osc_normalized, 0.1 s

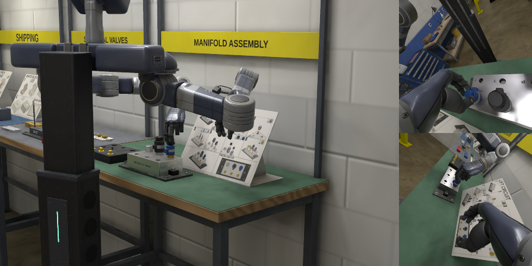R 374 -316 199, -1 0 -100, 59 81 0, 43, tips 15 18 124, 24 75 125, 6 76 125, -10 40 66, -22 39 59. L 458 -42 134, -1 -1 -100, 96 26 -2, 13, tips 24 -33 124, 24 -64 125, 4 -58 125, -10 -43 56, -22 -42 51. Base. Camera -1443 -1138 571, 88 45 -18, 45 -89 0

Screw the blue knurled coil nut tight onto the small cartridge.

[0.000, 0.000, 0.000, 0.000, 0.000, 0.000, 0.12, 0.000, 0.000, 0.000, 0.000, 0.000, 0.000, 0.000, 0.000, 0.000, 0.000, 0.000, 0.000, 0.000, 0.000, 0.000, -0.004, 0.002, 0.001, 0.001, 0.002, 0.019, 0.90, 0.031, 0.074, 0.025, 0.000, -0.051, 0.013, -0.006, -0.028, 0.012, 0.000, 0.000, 0.000, 0.000, 0.000, 0.000, 0.000, 0.000, 0.000]
